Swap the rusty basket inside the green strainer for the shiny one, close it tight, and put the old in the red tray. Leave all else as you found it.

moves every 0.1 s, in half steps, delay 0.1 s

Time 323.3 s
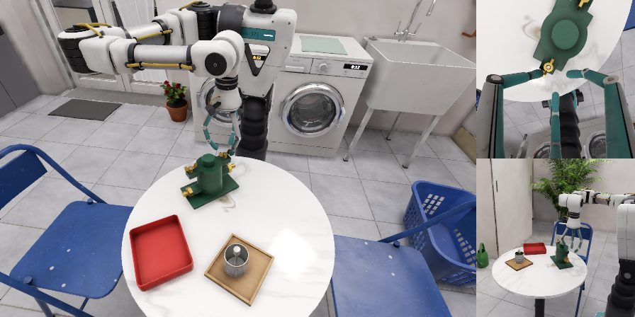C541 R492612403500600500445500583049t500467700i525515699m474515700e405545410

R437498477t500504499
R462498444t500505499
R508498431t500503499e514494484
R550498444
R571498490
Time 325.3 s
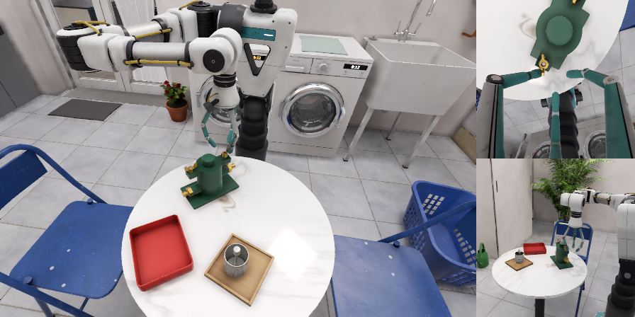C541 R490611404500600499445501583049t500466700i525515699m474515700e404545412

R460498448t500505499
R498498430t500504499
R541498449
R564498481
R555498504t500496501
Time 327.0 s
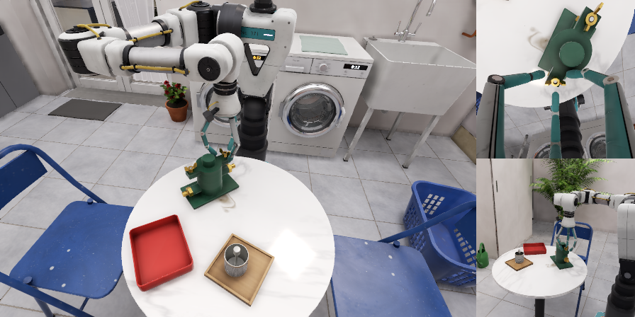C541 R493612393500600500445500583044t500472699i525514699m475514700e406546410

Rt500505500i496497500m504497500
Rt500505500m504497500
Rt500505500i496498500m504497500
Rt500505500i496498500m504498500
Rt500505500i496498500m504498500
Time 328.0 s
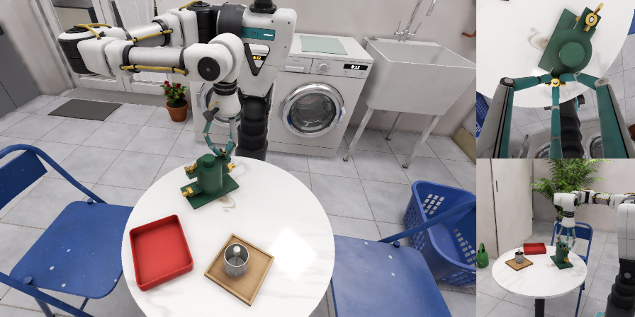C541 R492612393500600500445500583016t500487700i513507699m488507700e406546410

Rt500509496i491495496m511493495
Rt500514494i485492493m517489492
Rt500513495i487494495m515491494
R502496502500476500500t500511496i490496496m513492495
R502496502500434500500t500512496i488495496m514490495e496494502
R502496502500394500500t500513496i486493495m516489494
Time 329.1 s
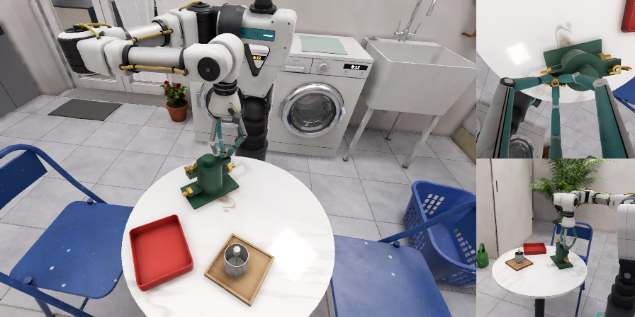C541 R493612393500600500400500502011t500488699i510506698m489506699e406545410

R502496504500362500500
R502496502500362500500
R502496502500386500500m516487492
R500494502500428500500
R500492502
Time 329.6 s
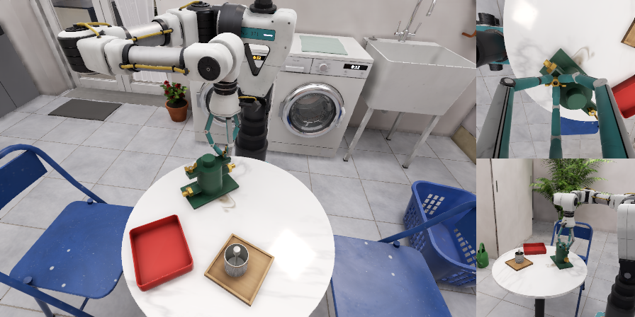C541 R493612393500600500439500421011t500488699i510506698m490507699e406545410

Rt500511496i489495496m513488494
R502494502t500509497i492496497m510489495
Rt500511496i490495496m512488494
Rt500513496i488494496m514488493
Rt500510497i491496497m512491495
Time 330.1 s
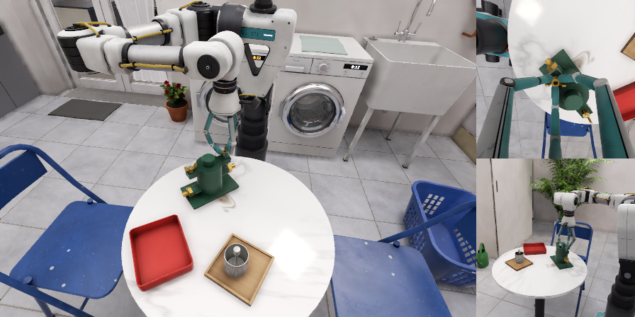C541 R493611393501600500445500416012t500488699i510506698m488506699e406545410

R502496502
R504486502t500508497i490495496
R510474501m513493495
R536470496
R566474493
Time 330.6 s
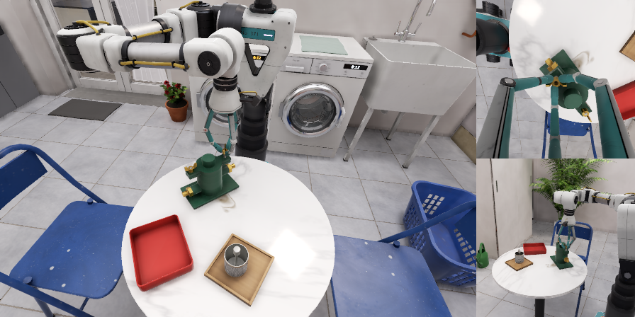C541 R493609393501600500445500416012t500489699i511507699m488505699e406544410

R593484490
R607498488m514494495
R603524488
R589554490e576524459
R570590494
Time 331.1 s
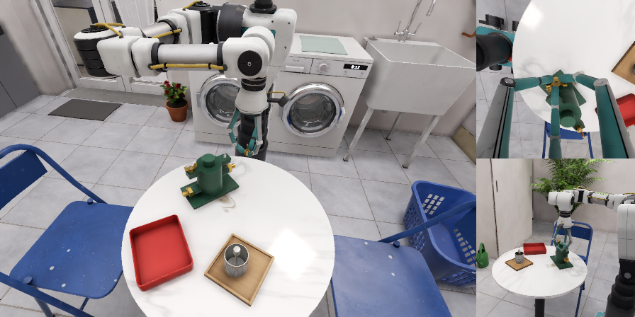C541 R512608390500600500445500416012t500489699i511507699m489505699e422543399

R552618496
R534630498t499509497i487493495m515493494
R522624500t499510497i486492494m517492493
R512602501t499512496i484492493m519491492
R506578501
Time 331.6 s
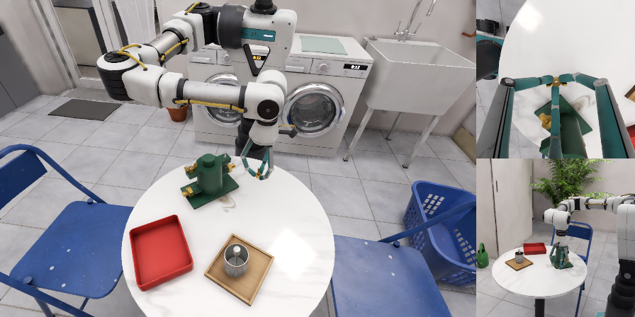C541 R521632389500600501445500417011t500489699i511506699m489506699e432554394

R502552502t499511496
R502536502t499507498i489495496m514494495
hold
R502508500t499507498
Rt499507498
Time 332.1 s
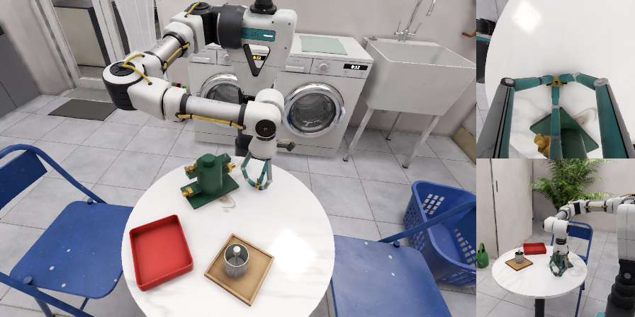C541 R521642389500600500445500416012t500489699i511507699m489506699e433561395

hold
hold
R502500502t500505498i491496497m511495496
Rt500502499i497499499m504498499
Rt500499500i501500500m499500500
R502496502t500499500i501501500m499501500
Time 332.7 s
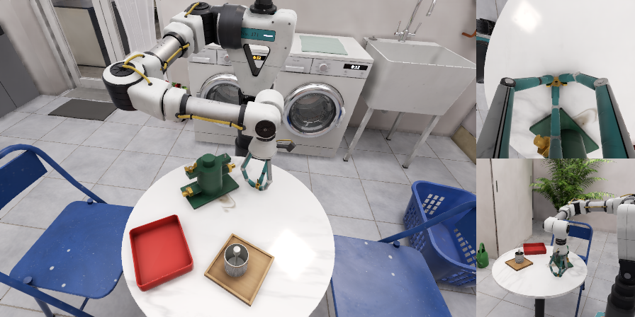C541 R521643389500600500445500416012t500489699i512507699m489506699e433561395

R502494502t500498500i501501500m498501500
R502490502t500498500i502502500m498501500
R502478502t500494500i505503500m496503500
R500460502500502500500t500488500i510506500m491505500
R498432500500514500500t500486500i511506500m489506500
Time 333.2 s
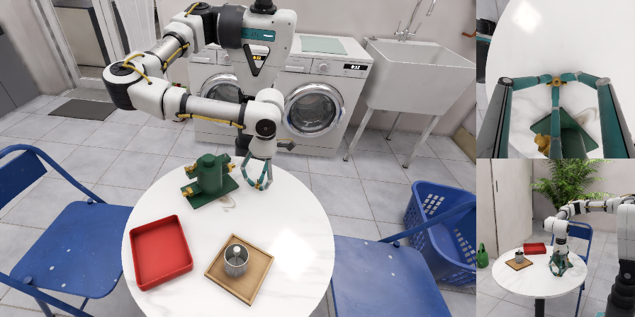C541 R521641389501600500445500416021t500485699i515509699m485508700e433561395

R494406499500528500500i507504500
R485384496500544502500
R471370493500556502500m499501500
R448368488500562502500
R426376482500564500500
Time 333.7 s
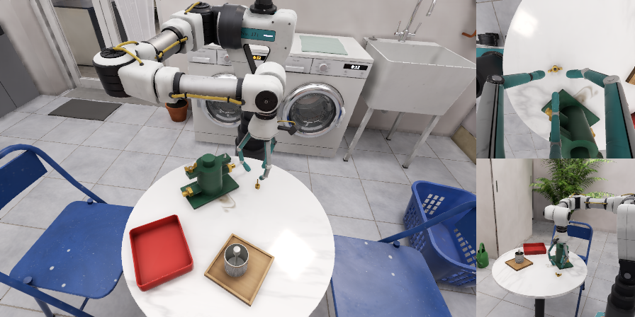C541 R519623388500600500429500430046t500471699i526515699m474514700e430551395

R401398477500564500500
R384420471500566500500
R370446468500566502500
R365464465502564502500
R361482465500564502500
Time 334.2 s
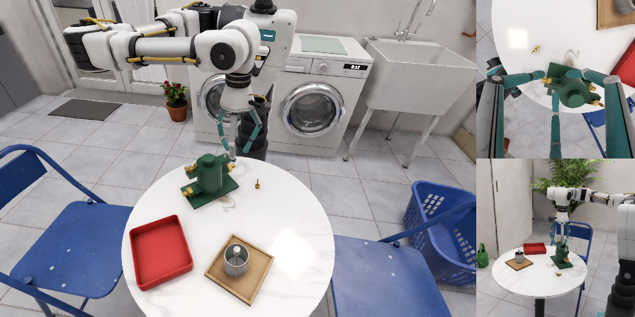C541 R498602383501600499405501470046t500471699i526515699m474515700e412541405

R367496465500562500500e411498584
R388512472500554502500
R417522479500542502500
R453520489500526502500
R479512494
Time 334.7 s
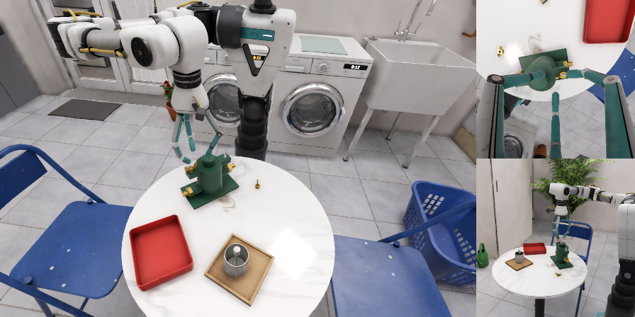C541 R472602377501600500401501511046t500471699i526515699m474515700e395541420

hold
hold
hold
R494502497
R483506492
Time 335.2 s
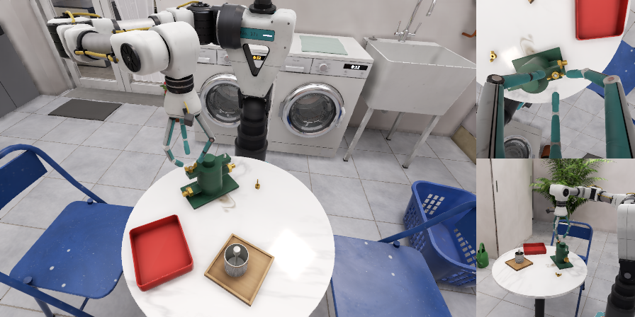C541 R469604376500600500401500517046t500471699i526515699m474515700e394542422

R479522490
R483536492
R491544495
R498538502
R503524530
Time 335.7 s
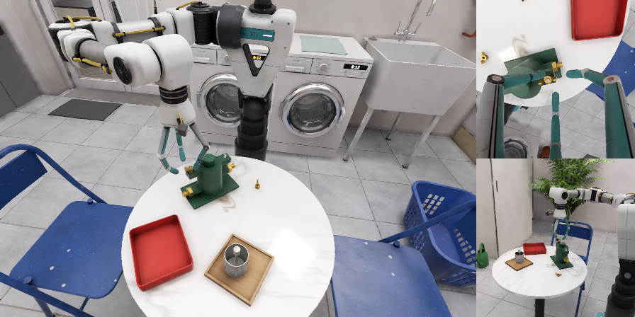C541 R465610374500600500401500517046t500471699i526515699m474515700e392544424

R502510556
R474502557
R444498537
R434498489t500502500
R450498449t500504500e491494513
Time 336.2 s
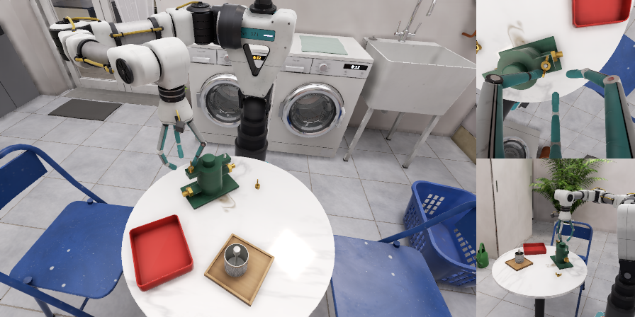C541 R460612382500600499401500517048t500467700i526515699m474515700e388546431

R498498430t500505500
R543498437t500504500
R572496480
R573496526
R535496564t500496501
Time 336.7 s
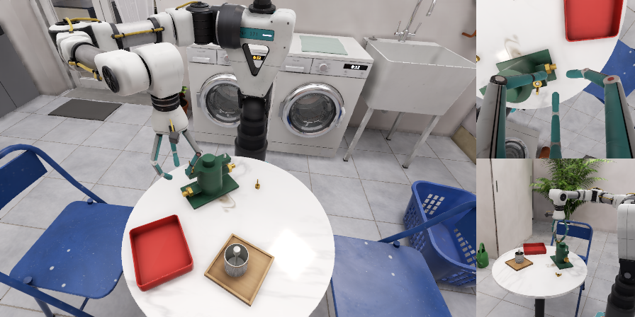C541 R463612373500600500401500517043t500475699i526515699m474515700e391545426

R490496576t500495501
R447496548t500496500
R428498508
R445498460
R480498432t500505499
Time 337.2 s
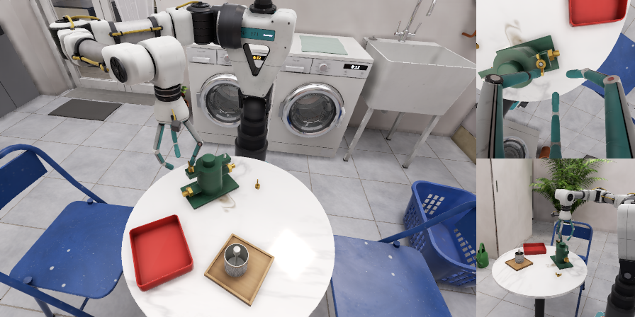C541 R458612381500600500401500517050t500466700i526515699m474515700e387546432

R531498436t500505499
R568498462t500502500
R574498514e526496463
R553496556t500497501
R502496572t500495501
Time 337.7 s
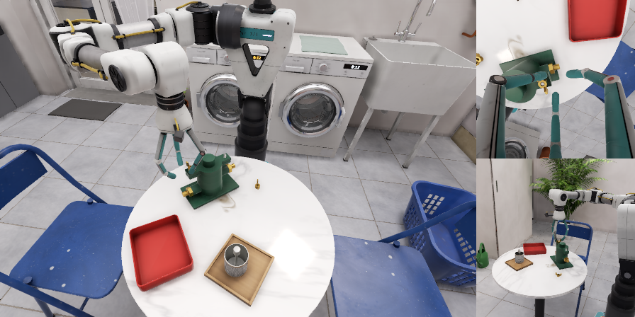C541 R465612374500600500401500517044t500474699i526515699m474515700e392546425

R457496561
R432498518t500499500
R435498473
R473498437t500504499
R518498428t500505499
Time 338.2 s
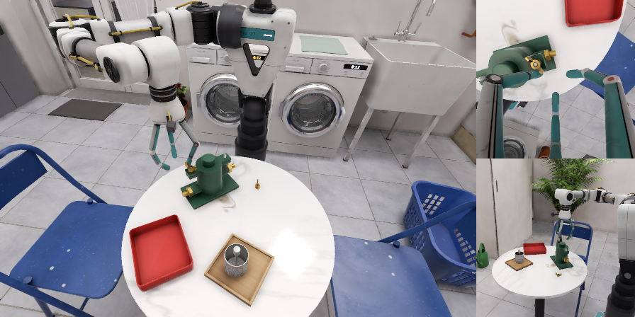C541 R457612380500600500401500517049t500467700i526515699m474515700e386545433

R560496457t500503500
R578496499
R558496548
R520496574t500496501
R467498564t500496501
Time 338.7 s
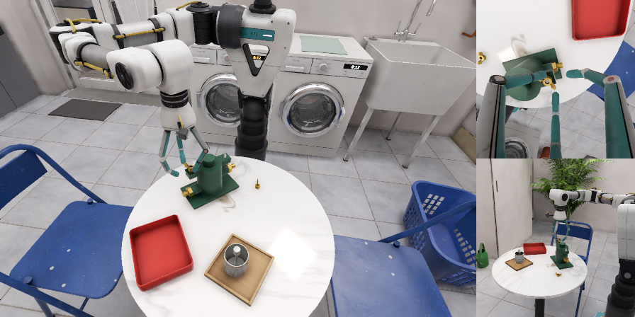C541 R466612376500600500401500517044t500473699i526515699m474515700e392546424

R433498534t500497500e454496570
R432498482t500501499e471494544
R457498442
R508498429t500506499
R550496442
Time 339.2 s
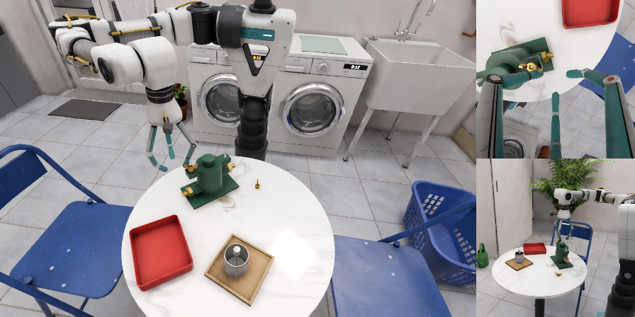C541 R456612377500600500401500517047t500470699i526515699m474515700e386545433

R567496488t500501500
R560496532t500498501
R539496544t500496501
R521498530
R519500508t500497500
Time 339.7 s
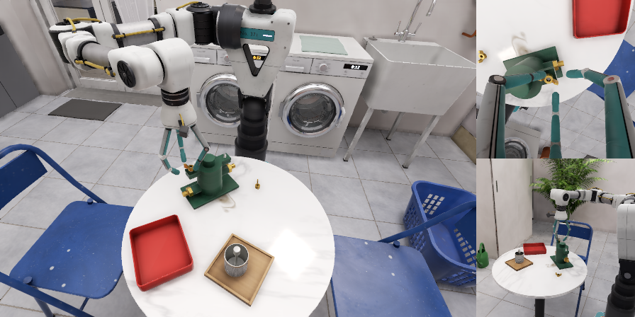C541 R466611377500600500401500517045t500472700i526515699m474515700e392545425

R521504494
R521504492t500499500
Rt500501500
Rt500501500
hold
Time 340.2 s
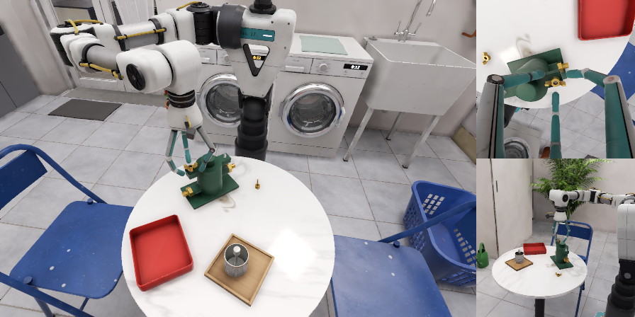C541 R469612376500600500401500517046t500470699i526515699m474515700e394546422

hold
Rt500505500i496498500m505498500
hold
Rt500505500m504497500
Rt500505500i497498500m504497500
Rt500505500i497498500m504497500
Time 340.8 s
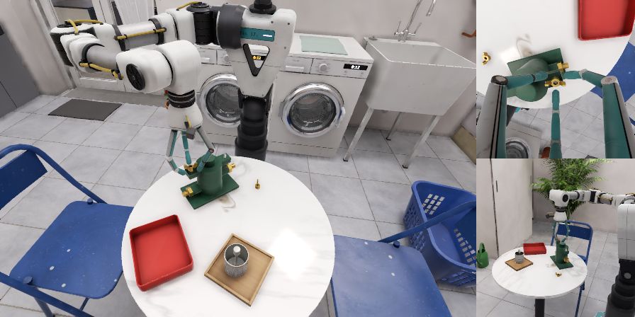C541 R469612376500600500401500517036t500476699i522513699m479512700e394546422

Rt500505500i497498500m504498500
Rt500505500i497498500m504498500
Rt500505500i497498500m504498500
Rt500505500i497498500m504498500
Rt500505500i497498500m504497500
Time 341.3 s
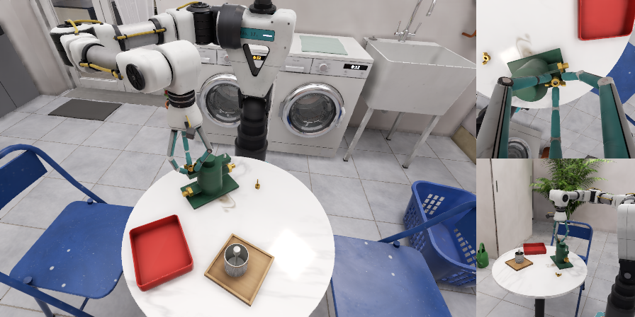C541 R469612376500600500401500517021t500485699i517509699m486508699e394546422

Rt500505500i497498501m504497500
Rt500506500i497498501m501500500
Rt500501499i496498500m500500499
Rt500500499i495497500
Ri495497500
Rt500504499i497499499m503498499
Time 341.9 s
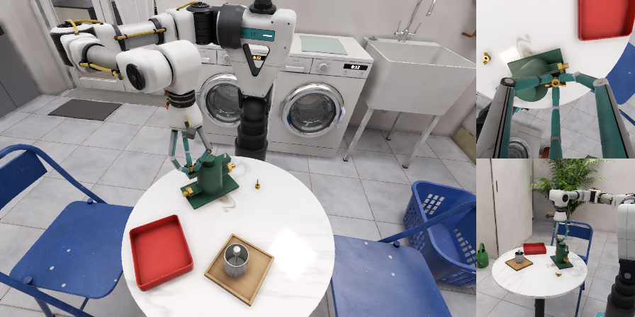C541 R469612376500600500401500517015t500487700i511506700m487508699e394546422

Rt500510497i491496496m510494497
Rt500512496i488494494m513493495
R502496502500476500500
R502496502500436500500m511493496
R502496502500400500500i489493495e500494502
R502496502500378500500t500512496i488491495m513492495
R502494504500372500500t500513495i487490494m515491494
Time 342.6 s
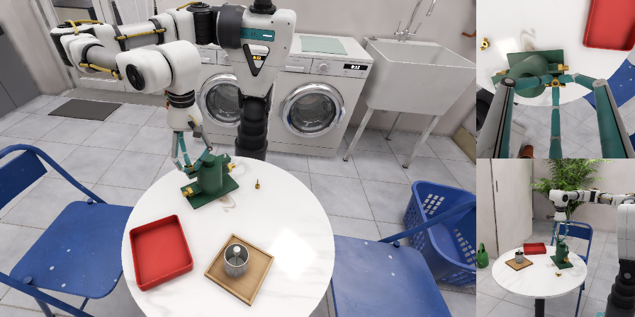C541 R469612376500600500401500489012t500488699i509506699m488507699e394546422

R502496502500370500500t500514495i485490493m516489493
R502496502500392500500
R502492500500432500500
R500490502i485490493
Rt500512496i488491495m512490495
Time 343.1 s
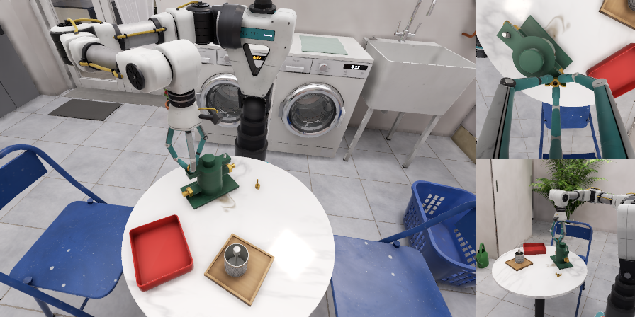C541 R469612376500600500440500420011t500489699i510506699m489507699e394545422

Rt500510497i490493496m510492496
hold
hold
R504484500m510491496
R507472493
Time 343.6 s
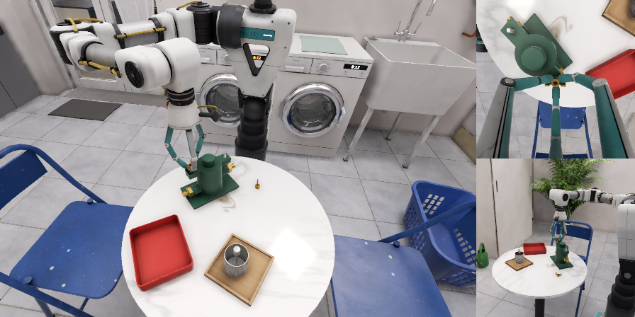C541 R469611376500600500443500418012t500488699i510505699m489507699e394545423

R519466470
R534472444
R547484416
R556498403
R552524408
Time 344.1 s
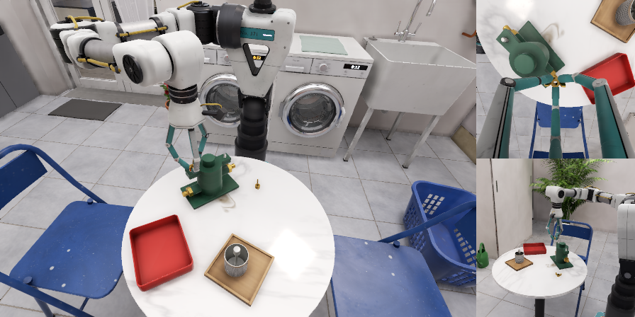C541 R473606368501600500443501418012t500488699i510506699m488507699e399543416

R545552420t500511496i490491495m512491495
R535590438t500512495i488490494m513490494
R527618453t500514495i486489493m515489493e534552478
R519630470m516489493
R512626483m515489493
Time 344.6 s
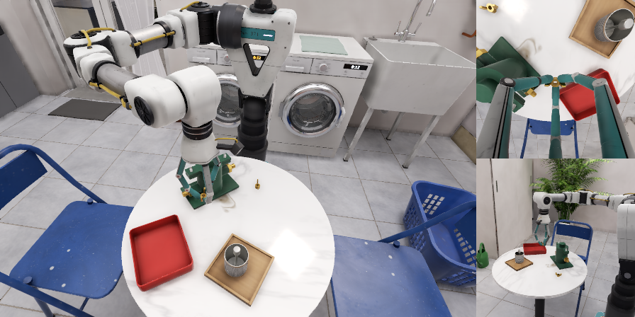C541 R481619352500600501443501418011t500488699i510505699m489507699e411548406

R507604493
R504580498
R502554502t500510497i491493496m509491496
R500536502
R502518502
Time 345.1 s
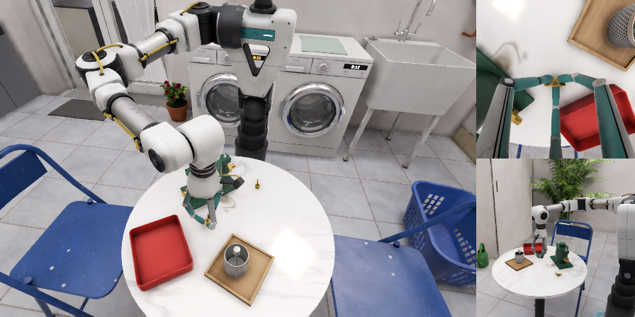C541 R483640349500600501443501418011t500488699i510505699m489507699e414558405

hold
hold
hold
R502500502t500508497i494494497m507494497
Rt500503499i498498499m503498499
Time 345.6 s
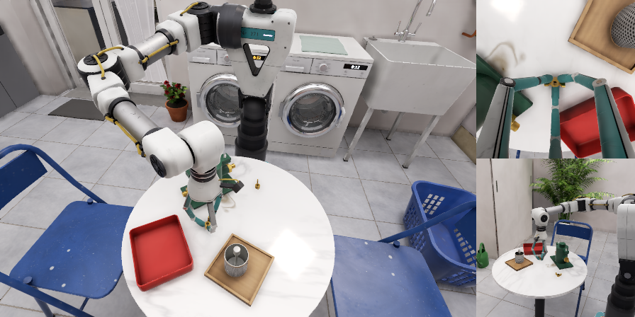C541 R483643349500600500443500418012t500488699i510505699m488506699e414559405

Rt500499500i500501500m499500500
R502496502t500499500i501501500m499501500
R502494502t500498500i501501500m498501500
R502490502t500497500i502501500m498501500
R502478502t500494500i505503500m495502500
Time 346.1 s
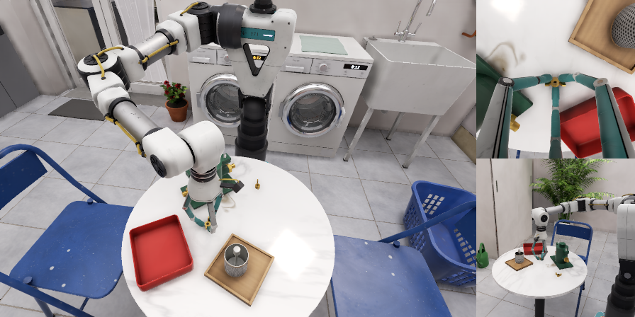C541 R483643349500600500443500418017t500485699i512506699m486508699e414559405

R502462502t500489500i510506500m491505500
R500434504496504500500t500486500i514508500m487508500
R501408506490508499500t500486500i514508500m488508500
R500380514486514498500m493505500
R501364528482518498500
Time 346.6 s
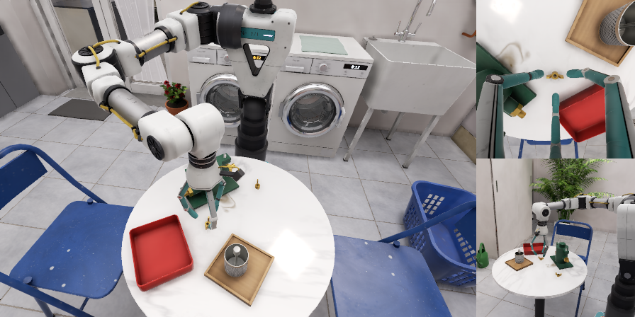C541 R483631349501600497440498420054t500467699i528516699m471517699e412555406

R499358546481522496500m499500500
R497366567481522496500
R496388591481522494500
R494414611483520494500
R494446627483520494500
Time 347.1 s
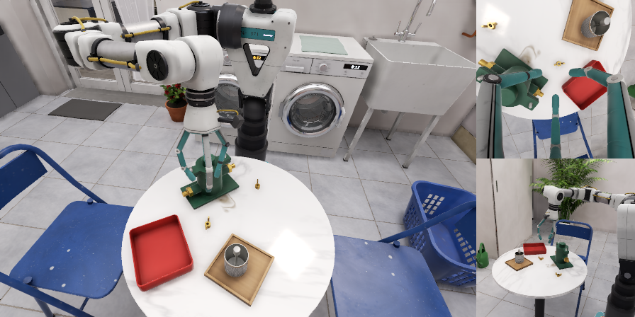C541 R482605361502598482429489431058t500465699i531517699m470517699e403542412

R493474634483520494500
R495504617487518495500
R496520589489514495500e464506542
R500520550
R501512524
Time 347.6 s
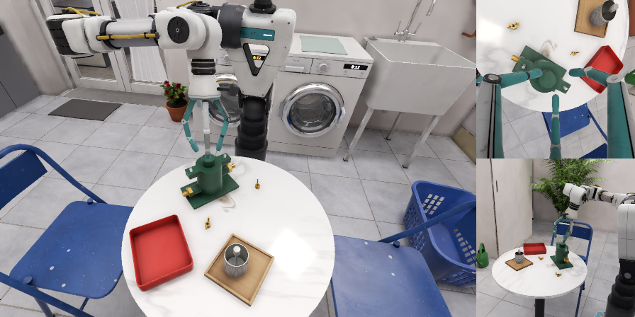C541 R481602383503596471420485442058t500465699i531517699m470517699e393540423

hold
hold
hold
R504510500
R504524500
R504536500
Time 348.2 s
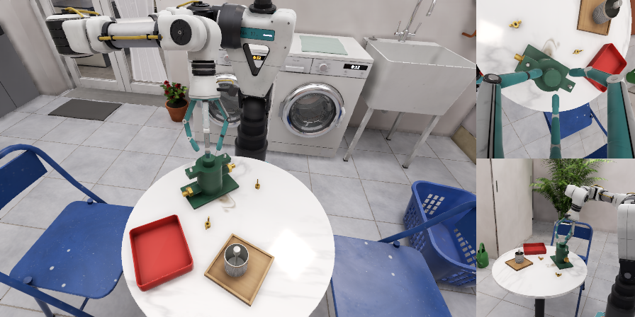C541 R481603385503596471420485442058t500465699i531517699m470517699e392540424

R502540500
R502536502
R502528502
hold
hold
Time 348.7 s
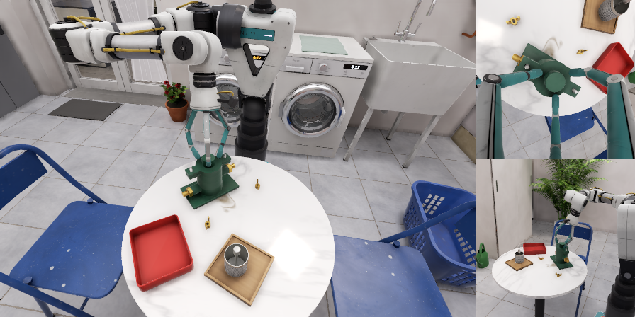C541 R481611385503596471420485442058t500465699i531517699m470517699e392545424

hold
hold
Rt500505500i496498500m504498500
hold
Rt500505500i496498500m504498500
Rt500505500i496498500m504498500
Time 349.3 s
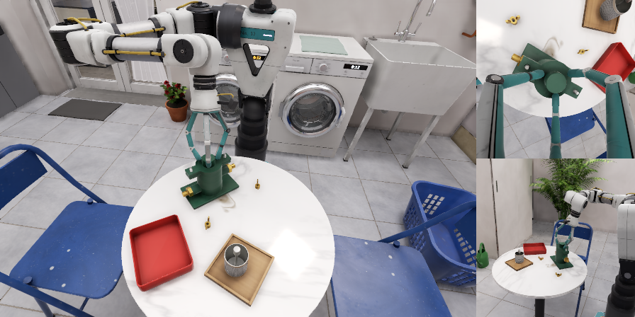C541 R481612385503596471420485442050t500469699i527516699m473516699e392545424

Rt500505500i496498500m504498500
Rt500505500i496498500m504498500
Rt500505500i496498500m504498500
Rt500499500i497498500m504498500
Rt500501500i500500501m500499500
Rt500509497i492495497m509494497
Rt500517495i482490494m518489494
Ri483490494m517490494
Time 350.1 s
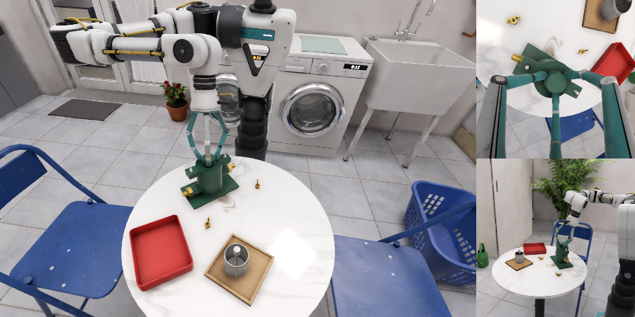C541 R481612385503596471420485442036t500476699i521512699m479513699e392545424

R502490502
R502472502m517489494
R506448499i484490494m518489494
R513422494500496500500t500517495i482489493m520487492
R532412484502492500500t500519494i479488492m523486491
R561422469502490502500t500520494i479487492m524485491
